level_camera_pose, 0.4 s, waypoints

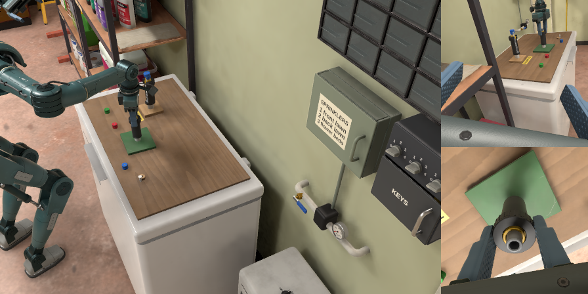R -309 1021 1308, 0 100 0, 11 0 -99, 42. L -827 864 1878, 81 7 -59, -56 41 -72, 110. Base. Camera 1142, 0 66 75, 100 -1 0
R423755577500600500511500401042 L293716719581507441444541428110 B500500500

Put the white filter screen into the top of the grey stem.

R423756577500600500512500401060
